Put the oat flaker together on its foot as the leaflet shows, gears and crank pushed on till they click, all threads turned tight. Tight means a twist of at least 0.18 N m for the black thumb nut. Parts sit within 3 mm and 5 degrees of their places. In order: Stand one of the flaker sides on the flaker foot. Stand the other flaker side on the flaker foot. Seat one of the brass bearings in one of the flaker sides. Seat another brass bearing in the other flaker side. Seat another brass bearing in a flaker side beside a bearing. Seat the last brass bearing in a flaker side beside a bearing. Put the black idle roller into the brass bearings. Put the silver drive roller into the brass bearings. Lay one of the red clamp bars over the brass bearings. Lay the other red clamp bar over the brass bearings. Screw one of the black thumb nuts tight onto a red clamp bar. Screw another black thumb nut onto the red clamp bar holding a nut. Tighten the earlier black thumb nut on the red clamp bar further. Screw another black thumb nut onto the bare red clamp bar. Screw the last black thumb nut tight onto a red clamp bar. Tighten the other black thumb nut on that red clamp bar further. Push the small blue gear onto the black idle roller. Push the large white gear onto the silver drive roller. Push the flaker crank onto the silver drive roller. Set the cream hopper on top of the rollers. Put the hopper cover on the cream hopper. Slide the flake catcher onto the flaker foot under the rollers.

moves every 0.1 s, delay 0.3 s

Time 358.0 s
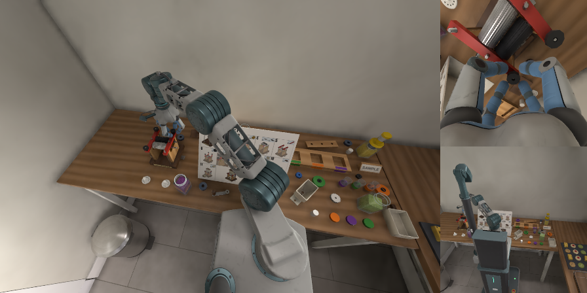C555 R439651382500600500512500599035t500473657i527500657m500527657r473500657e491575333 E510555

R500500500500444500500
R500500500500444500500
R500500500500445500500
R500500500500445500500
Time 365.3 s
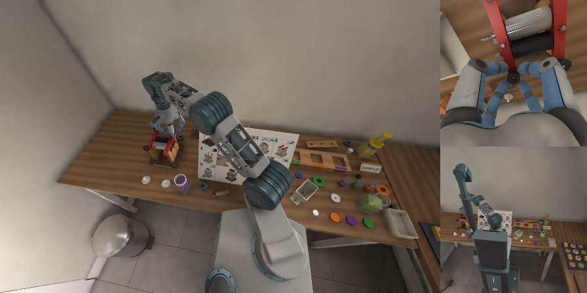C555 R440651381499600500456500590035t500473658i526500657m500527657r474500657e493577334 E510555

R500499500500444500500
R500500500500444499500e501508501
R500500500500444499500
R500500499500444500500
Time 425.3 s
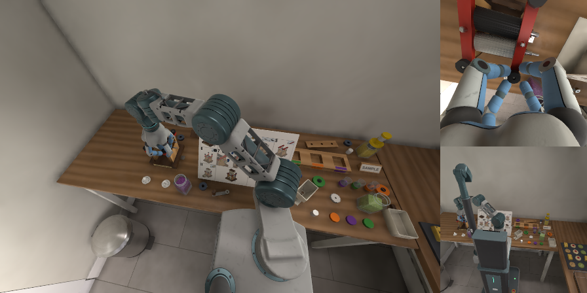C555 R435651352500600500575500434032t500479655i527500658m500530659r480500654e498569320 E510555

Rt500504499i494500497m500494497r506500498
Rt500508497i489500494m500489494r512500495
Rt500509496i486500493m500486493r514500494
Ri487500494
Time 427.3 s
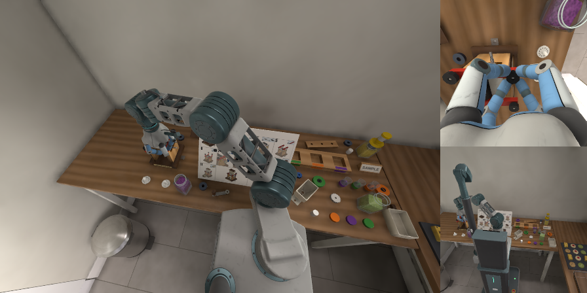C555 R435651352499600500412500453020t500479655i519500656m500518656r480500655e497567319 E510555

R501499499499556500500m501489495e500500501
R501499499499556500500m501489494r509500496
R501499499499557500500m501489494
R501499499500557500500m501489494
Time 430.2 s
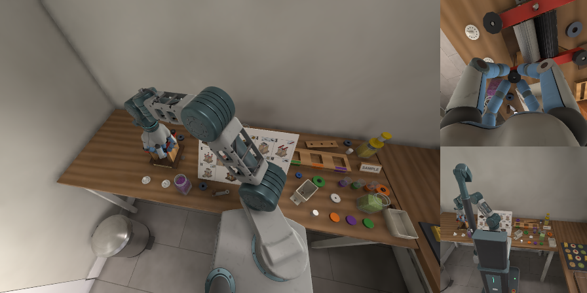C555 R435651352500600500592500539026t500477656i522500657m500522657r478500655e493562317 E510555

R500500500500444500500
R500500500500443500500m500498499e506505502
R501500500500443500500
R500500500500444500500
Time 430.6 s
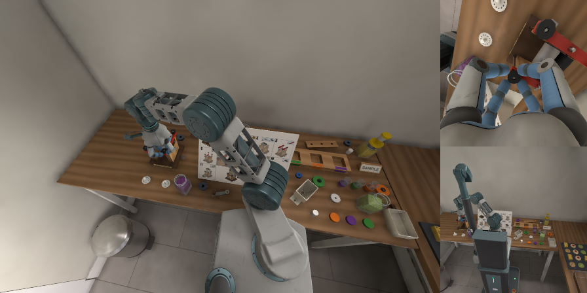C555 R435651352500600500534500594026t500477656i522500656m500522656r479500655e494563318 E510555

R499500499500444500500
R500499500500444500500
R501499500500444500500
R500500499500444500500r501500499
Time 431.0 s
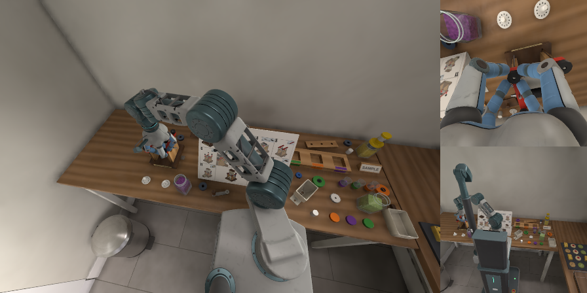C555 R435651352500600500453500588026t500477656i522500656m500522656r478500655e495565318 E510555

R500500499500444500500m500498499
R500500500500444500500m500499500
R500500500500443499500
R500500500500443499500
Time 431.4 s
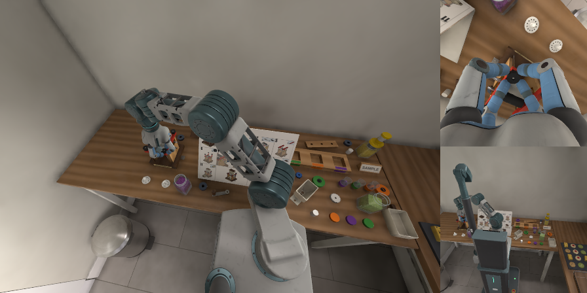C555 R435651352500600500403500526025t500477656i522500656m500521656r478500655e496566319 E510555

R500500500500444500500r502500499
R501500500500444500500e504505501
R500500499500444500500r501500500
R500500499500444500500m500501500
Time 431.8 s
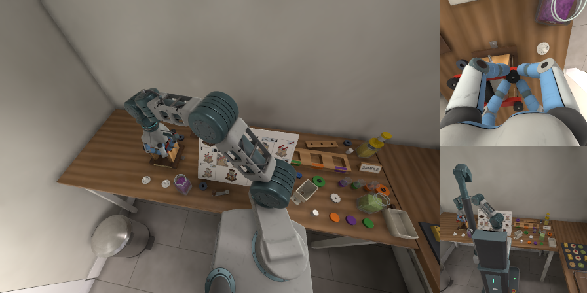C555 R435651352500600500416500446025t500477656i522500656m500521656r478500655e496567319 E510555

R500500500500444501500
R501500500500444501500
R501499500500444500500t500501500
R500499500501444500500
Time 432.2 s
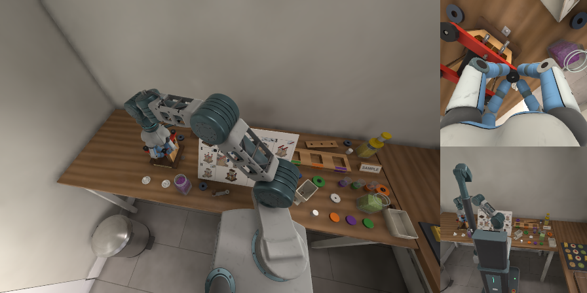C555 R435651352500600500483500401025t500477656i522500656m500521656r479500655e497569320 E510555

R500500500501447500500m500499500
R501500500500466500500i501500500m500501500r499500500
R500500500
hold
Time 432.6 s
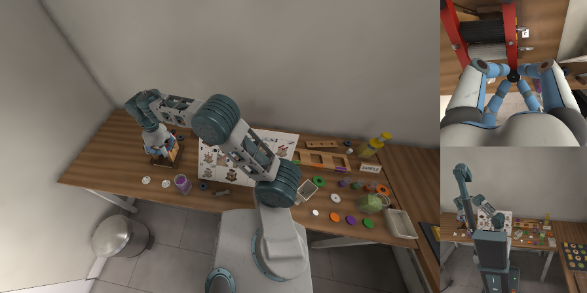C555 R435651352500600500561500421025t500477656i522500656m500522656r479500655e497569320 E510555

hold
Rt500495500i506500500m500506500r495500500
Rt500492501i507500501m500507501r493500502
Rt500492501i507500501m500507501r493500502
Rr495500502
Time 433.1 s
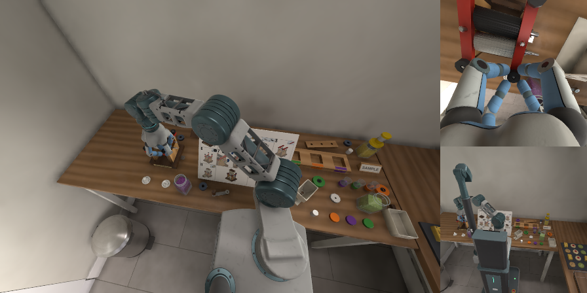C555 R435651352500600500576500434026t500477656i523500656m500523656r478500655e497570320 E510555

Rm500503501r496500501
hold
hold
Rt500511500i488500500m500489500r512500500
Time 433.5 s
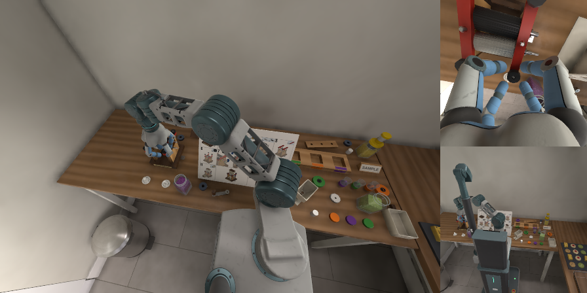C555 R435651352500600500575500434042t500469657i530500657m500530657r471500657e497570320 E510555

Rm500488500r512500500
Rt500511500i488500500m500488500r512500500
Rt500503499i495500498m500495498r505500498
Rt500510495i483500491m500485492r516500492
Rt500517490i473500483m500474484r526500484
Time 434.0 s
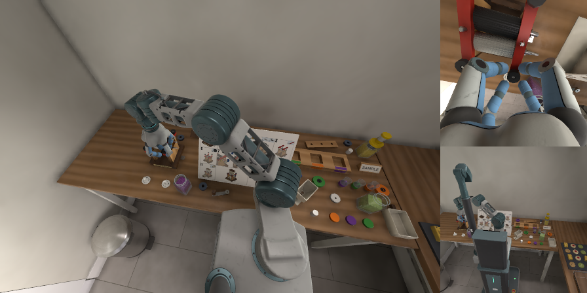C555 R435651352500600500575500434028t500476657i523500658m500524658r477500658e497570320 E510555

R500500500500501500500t500518489i471500481m500473482r528500482
R500500500500504500500t500517490i472500482m500474484
R500500500500517500500r526500483
R500499500500537500500
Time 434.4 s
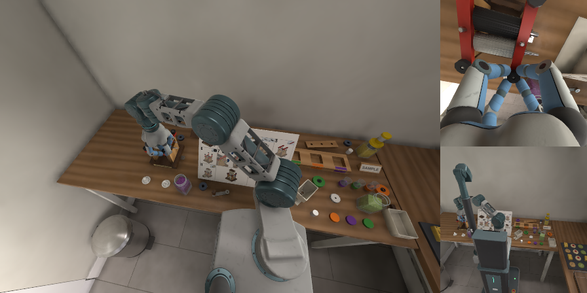C555 R435651352500600500575500434020t500480656i520500657m500519656r481500657e497570320 E510555

R500499500500551500500t500518490i471500481m500473482r528500482e502499499
R500499499500556500500t500520488i467500477m500469479r531500478
R500499499500556500500t500523487i464500474m500466476r535500475
R500499499500556500500t500524485i462500472m500465474r536500473
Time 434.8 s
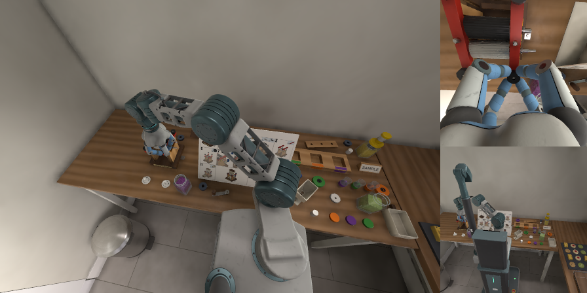C555 R435651352500600500555500416019t500481655i519500656m500518656r482500656e497569320 E510555

R501499499500556500500
R501499499500556500500
R501499499500557500500
R501499499500557500500
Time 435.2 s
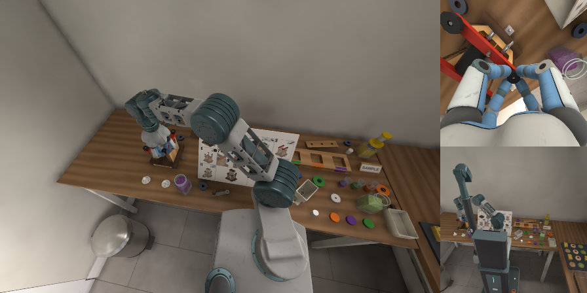C555 R435651352500600500476500403018t500481655i519500656m500518656r482500656e497568320 E510555

R501499499500556499500e499500499
R501499499499556499500
R501499499500556500500
R501499498500556500500
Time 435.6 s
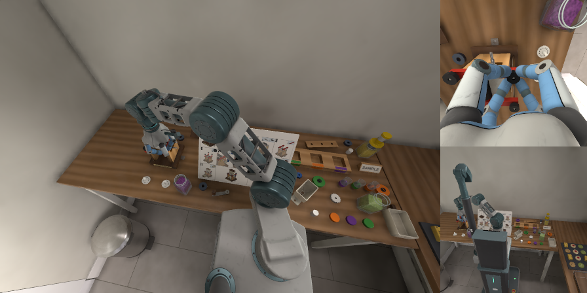C555 R435651352499600500412499453018t500481655i519500656m500518656r482500656e496567319 E510555

R501499498500556500500
R500499498499556500500
R500499498499556500500
R500499498500556500500
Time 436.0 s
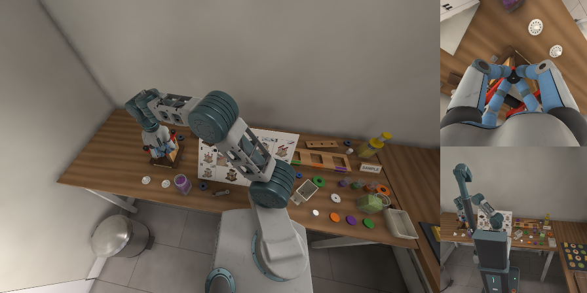C555 R435651352500600500406500533018t500481655i519500656m500518656r482500656e496566319 E510555

R500498498500556500500
R500498498500557500500
R500499499499557500500e499500501
R500498499499556500500
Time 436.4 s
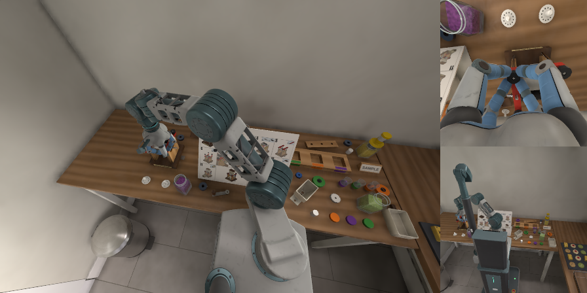C555 R435651352500600500461500592018t500481655i519500656m500518656r482500656e495564318 E510555

R500498499500556500500
R499498499500556500500
R499498499500556500500
R499498499500556500500t500523486i462499472r536499473
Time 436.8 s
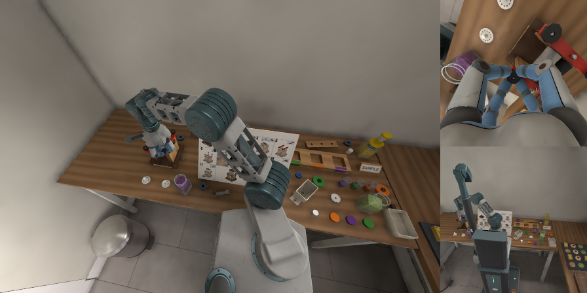C555 R435652352500600500541500591018t500481655i519500656m500518656r482500656e494564318 E510555

R500498499500556500500
R500498499500556500500
R500498499500544500500
R500498499500523500500
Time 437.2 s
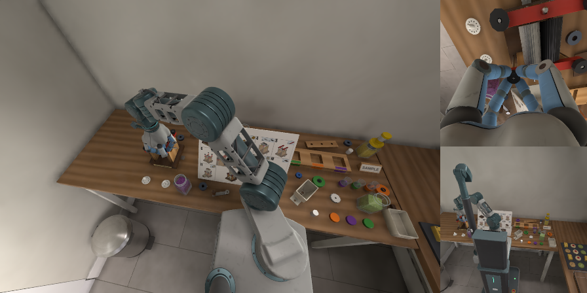C555 R435652352500600500595500531018t500481655i519500656m500518656r482500656e493562317 E510555

hold
hold
hold
Rt500512494i479500488m500481489r520500488
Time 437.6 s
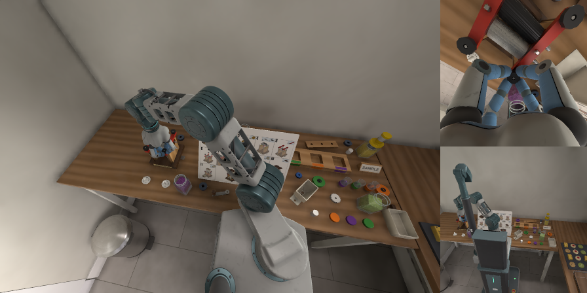C555 R435652352500600500596500471018t500481655i519500656m500518656r482500656e492561316 E510555

Rt500501500i499500500m500499500r501500500
Rt500498500i502500500m500502500r498500500
R500499500t500497500i503500500m500503500r497500500
hold
hold
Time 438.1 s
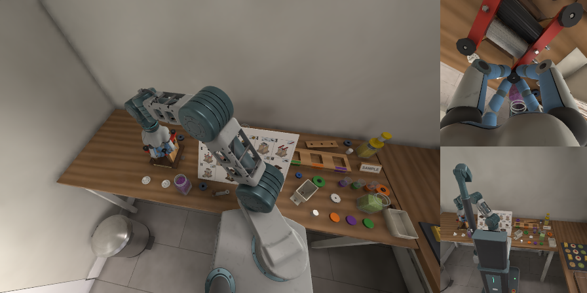C555 R435651352500600500596500471021t500480656i521500657m500519656r481500656e492561316 E510555

Rt500501500
hold
R500499500500498500500
R500499500500496500500
R500499500500485500500
R501499500500467500500
